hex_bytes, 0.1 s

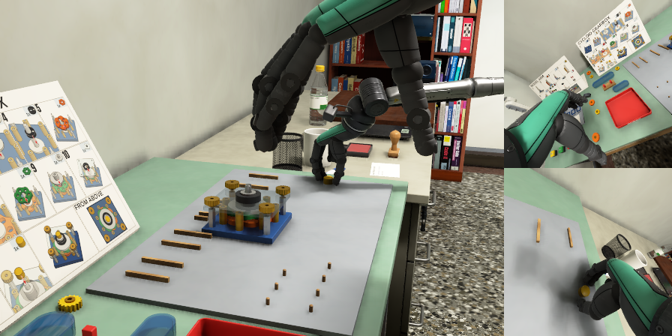R 176 385 1243, 0 100 0, -58 0 82, 32, tips 15 23 124, 23 70 125, 6 71 125, -10 40 66, -22 39 60. L 74 101 434, 0 100 0, 98 0 -22, 96, tips 15 12 123, 21 -106 124, 4 -106 125, -13 -107 122, -28 -104 102. Base. Camera 408, 0 28 96, 100 -1 0

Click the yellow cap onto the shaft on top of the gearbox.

800800800800800800C0480080D8008007F38008007F1800800800800800800800800800800800800800000800800800800800800800800800800800800800800800800800800
